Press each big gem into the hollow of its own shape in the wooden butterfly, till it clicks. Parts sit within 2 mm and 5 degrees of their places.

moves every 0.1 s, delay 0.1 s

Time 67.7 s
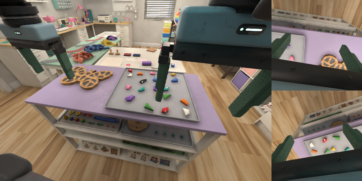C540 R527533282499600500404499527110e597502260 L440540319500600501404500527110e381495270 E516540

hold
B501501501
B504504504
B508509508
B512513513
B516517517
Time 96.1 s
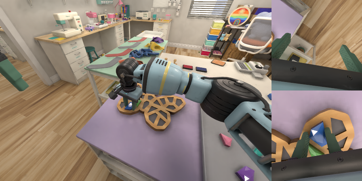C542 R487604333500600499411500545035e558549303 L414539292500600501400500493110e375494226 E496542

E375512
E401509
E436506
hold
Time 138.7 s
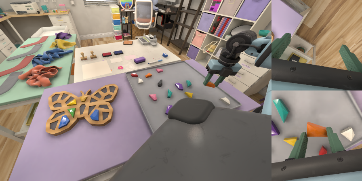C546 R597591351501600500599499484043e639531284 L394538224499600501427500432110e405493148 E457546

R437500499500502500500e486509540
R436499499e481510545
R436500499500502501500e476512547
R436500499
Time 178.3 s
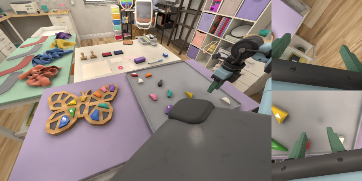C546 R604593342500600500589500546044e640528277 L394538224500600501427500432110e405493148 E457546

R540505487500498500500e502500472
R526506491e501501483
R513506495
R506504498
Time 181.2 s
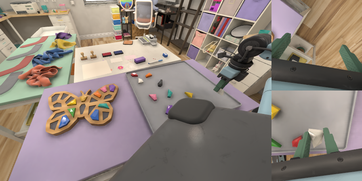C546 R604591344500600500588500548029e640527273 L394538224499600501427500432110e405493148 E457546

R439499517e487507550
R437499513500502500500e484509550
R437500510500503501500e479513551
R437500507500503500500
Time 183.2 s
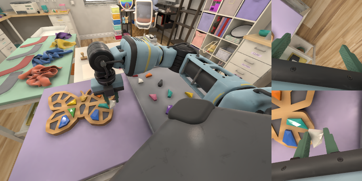C546 R474592320500600500596500528029e548550345 L394538224500600501427500432110e405492148 E457546

R485511486500501500500
R494509493
R498506498
hold
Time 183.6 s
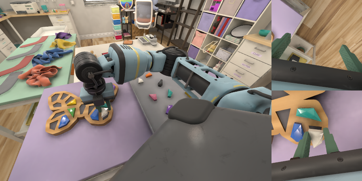C546 R468596314500600500596500526029e538552343 L394538224500600501427500432110e405493148 E457546

hold
R500500500
hold
R500501500
R499505499
R499509499500499501500
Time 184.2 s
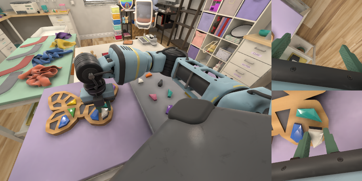C546 R468597314500600500596500527029e538553343 L394538224500600501427500432110e405493148 E457546

R500509499
R502507500
R501504501
R499502502
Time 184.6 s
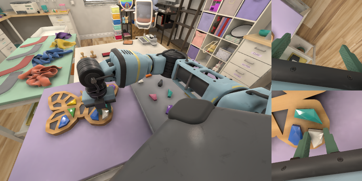C546 R468601314499600500596501527029e539554343 L394538224500600501427500432110e405493148 E457546

R497502501
R497502500
R499502498
R500502497
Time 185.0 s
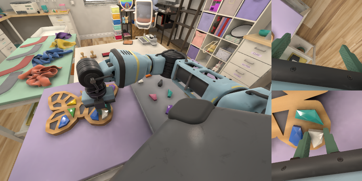C546 R467601314499600500596500527029e538555343 L394538224500600501427500432110e405493148 E457546

R501502499
R502501500499500500500
R501503501
R500505501
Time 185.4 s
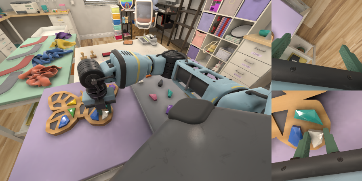C546 R467602314499600500596501527029e539555343 L394538224500600501427500432110e405493148 E457546

R499507501
R499509500
R500511500
R500512500
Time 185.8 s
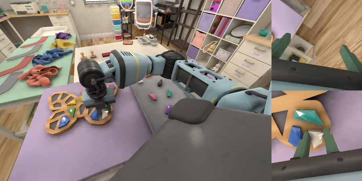C546 R467602314499600500596501527029e539555343 L394538224499600501427500432110e405493148 E457546

R500512500
R500511500
R500508500
R500504500
R500501500
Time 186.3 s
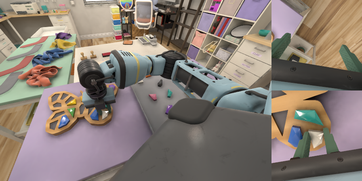C546 R467602314499600500596501527029e539556343 L394538224499600501427500432110e405493148 E457546

R500499500
R500498500
hold
hold
R500500500500500500500
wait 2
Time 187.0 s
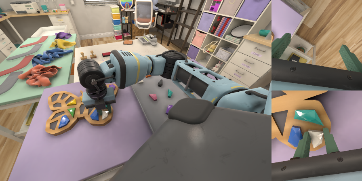C546 R467602314499600500596501527029e539555342 L394537224500600501427500432110e405493148 E457546

hold
R500500500500500500510
R500500500500500500505
hold
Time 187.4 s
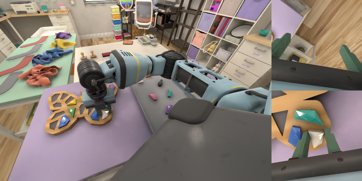C546 R467602314499600501596501527039e539555343 L394538224500600501427500432110e405493148 E457546

hold
R500498500
R500493500499500500500
R500487500
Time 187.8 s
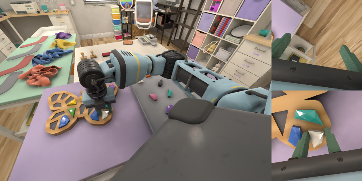C546 R467601314499600500596501527034e539555343 L394538224500600501427500432110e405493148 E457546

R500483500
R503482502500498500500
R507485507500494500500
R515490514500488499521
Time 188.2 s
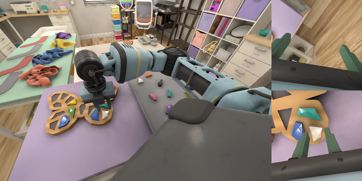C546 R468594315499600500596501529034e539552343 L394538224500600501427500432110e405493148 E457546

R526495523500481499500
R535499530500475500500
R542500533500470500500
R547500533500468500500
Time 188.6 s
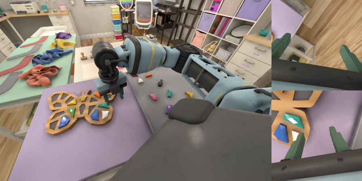C546 R480592326499600500582501558055e551551345 L394538224500600501427500432110e405493148 E457546

R550501531500467500500
R552501528501467500500e557493492
R553500525501467499500e557491488
R554500522500466499500e554491484
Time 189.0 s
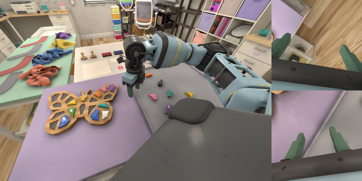C546 R503592339499600500544500590055e576549344 L394538224500600501427500432110e405493148 E457546

R555500519500466499500e553491480
R556500516500467500500e552489475
R557500513500467500500
R558500510500467500500
